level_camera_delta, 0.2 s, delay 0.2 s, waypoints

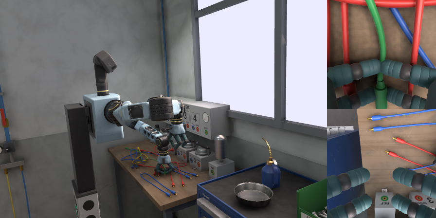R 46 434 1263, -1 100 0, -44 0 90, 23, tips 19 -20 109, 19 20 109, -19 20 109, -19 -20 109. L -38 680 1488, 1 100 1, 100 -1 -4, 0, tips 19 6 107, 19 -7 108, -19 -12 106, -19 11 106. Base. Camera 674, -1 17 99, 100 7 0

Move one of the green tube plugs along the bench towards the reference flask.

R500500500500500499501t500500499i500501499m500501499r500499499 L500500500500499500501t500491491i500516482m500517486r500484486 B500500500
